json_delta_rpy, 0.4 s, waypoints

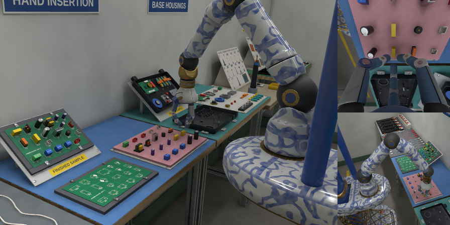R 502 -77 52, 0 -1 -100, 94 -35 0, 18, tips 0 -17 147, 15 8 147, -14 8 147. Base. Camera -248 958 510, 60 -74 -31, -77 -64 5

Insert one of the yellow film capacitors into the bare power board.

{"arm": {"position": {"x": -0.9, "y": 0.2, "z": -20.5}, "rotation": {"roll": 0.0, "pitch": 0.0, "yaw": -0.5}, "thumb": {"thumb_x": 0.0, "thumb_y": 1.6, "thumb_z": 0.0}, "index": {"index_x": -1.3, "index_y": -1.0, "index_z": 0.1}, "middle": {"middle_x": 0.8, "middle_y": -0.5, "middle_z": 0.1}}, "base": {"forward": 0.0, "left": 0.1, "turn_left": 0.0}}
